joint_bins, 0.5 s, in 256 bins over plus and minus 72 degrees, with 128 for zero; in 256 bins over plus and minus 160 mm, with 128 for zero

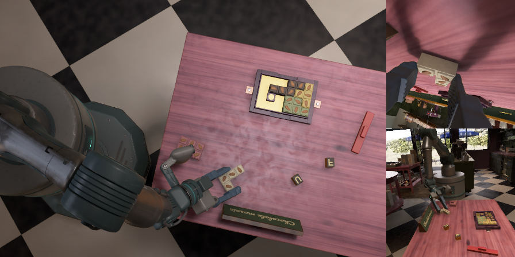R joints 12 51 124 -63 -49 5, 570 54 28, 54 57 -62, -74 68 -1, 48. Torso joints 249. Base. Camera 513 -49 1272, -5 16 -99, 96 28 -1

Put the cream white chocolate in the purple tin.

118 116 135 141 133 133 124 128 128 128 128
